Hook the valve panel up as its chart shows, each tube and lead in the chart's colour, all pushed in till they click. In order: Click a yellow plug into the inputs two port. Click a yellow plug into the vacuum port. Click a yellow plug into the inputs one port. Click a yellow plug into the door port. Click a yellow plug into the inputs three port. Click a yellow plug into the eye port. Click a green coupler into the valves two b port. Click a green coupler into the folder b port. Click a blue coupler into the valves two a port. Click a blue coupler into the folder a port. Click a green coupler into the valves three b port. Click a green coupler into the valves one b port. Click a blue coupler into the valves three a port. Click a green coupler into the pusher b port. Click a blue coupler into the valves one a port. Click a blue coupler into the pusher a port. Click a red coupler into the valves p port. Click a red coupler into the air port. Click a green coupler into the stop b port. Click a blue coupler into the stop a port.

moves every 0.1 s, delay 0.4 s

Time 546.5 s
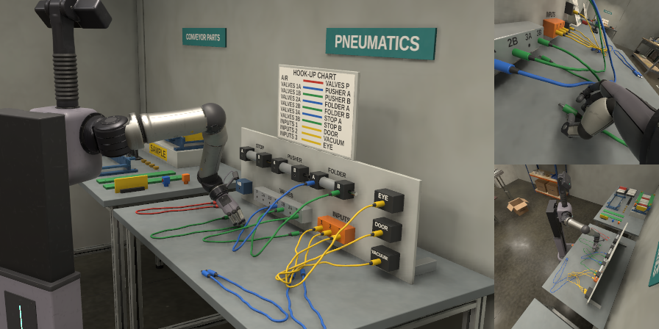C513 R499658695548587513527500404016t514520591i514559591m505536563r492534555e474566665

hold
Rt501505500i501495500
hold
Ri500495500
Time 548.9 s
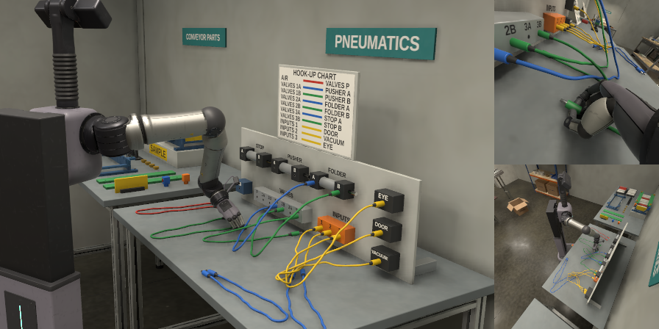C513 R499661695548586513527500404002t515527590i515548592m506536554r492535549e473567666

R494484504493497500500
R492479508488495500500
R490477512484493499500
R493475517480492498500
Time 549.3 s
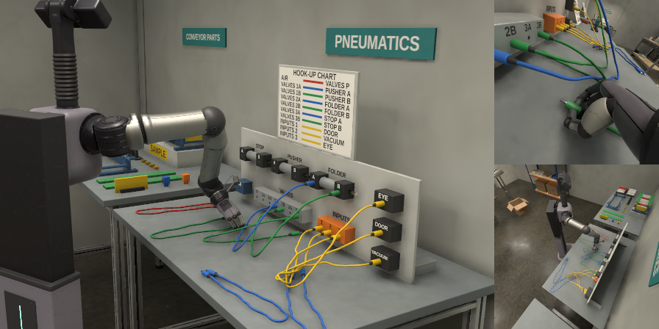C513 R499660695548587513527499404003t515527590i515548592m506537553r491536548e473566666

R498476520478492498500
R506479522479492497500
R514485523483493497500
R521492523487495498500
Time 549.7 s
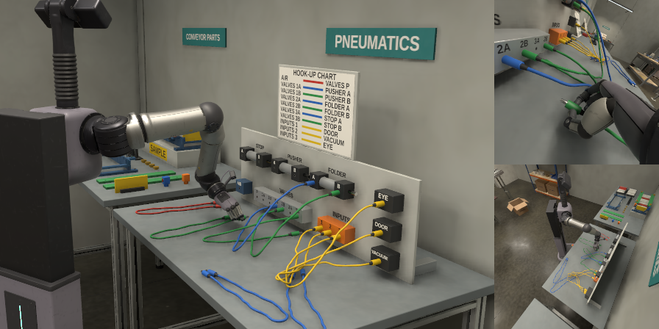C513 R497653698548588502534483408003t515527590i515548592m506537553r491536547e471563672

R525499521492497499500
R523502517496498499500
R518502512t501514493i503486491m500501500
R510500507t502517491i504484489
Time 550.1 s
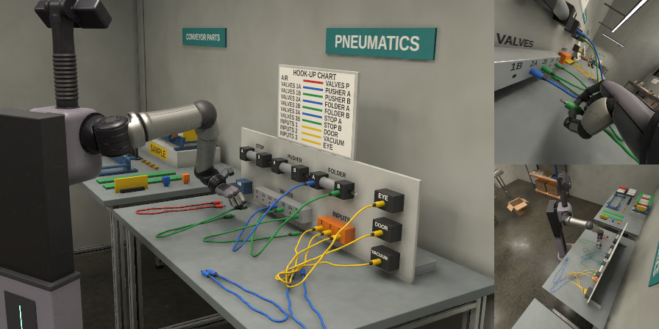C513 R501647705551585487541463417003t515527590i515548592m506537553r491536547e465565681

Rr500501499
Rt501512494i502488493
R499499500
Ri502488493
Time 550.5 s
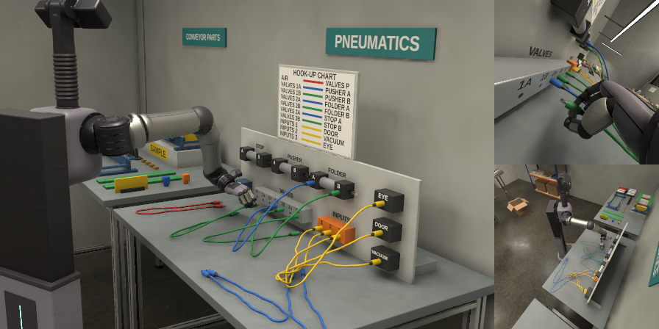C513 R508648710552584485542459419003t515528590i515548592m506538553r491536547e463569684

hold
R499499499
hold
hold
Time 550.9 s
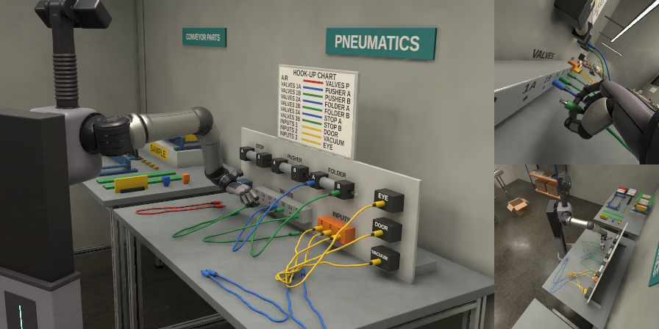C513 R509648710552584485542459419003t514528590i517548592m506538553r491537546e463569684

hold
R499498500
R501498501500501500500
R503498502
R504499503500502500500
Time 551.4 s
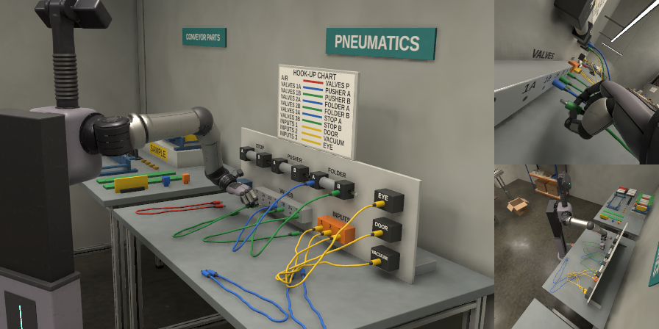C513 R509648710552584485542459419003t514528590i515548592m506538553r491537546e464569684

R505499503t503512495
R505498503
R505498503500501499500
R505498503
R505498503500502499500
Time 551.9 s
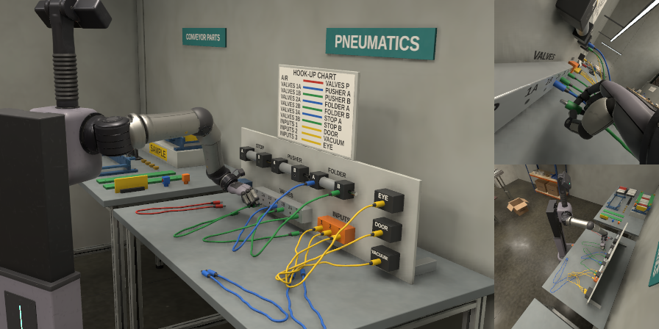C513 R510648711552584484541460418003t514528590i515548592m506538553r491537546e463571685

R505498503
R505498503
R505498503501501500500
R504499503
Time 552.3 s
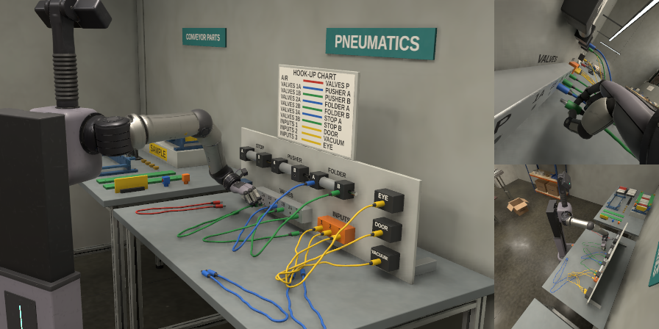C513 R513647712552584483539459418003t515527590i515548592m506538553r491537546e463572685

R504499503
R504499503
R505499503
R505499503
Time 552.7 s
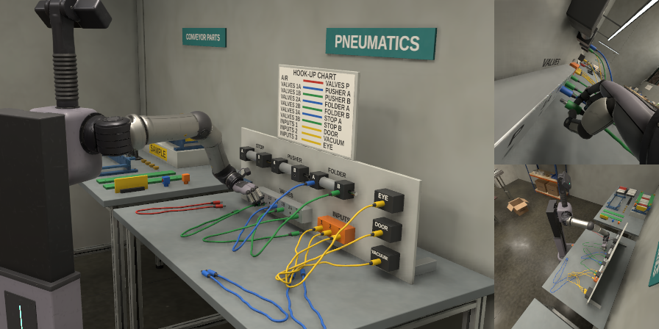C513 R515647713552584483538460417003t515527590i515548592m506538553r491537546e462574686

R504499503
R503498503
R503498502t503514493i503487492
R504499502t504516491i504485490
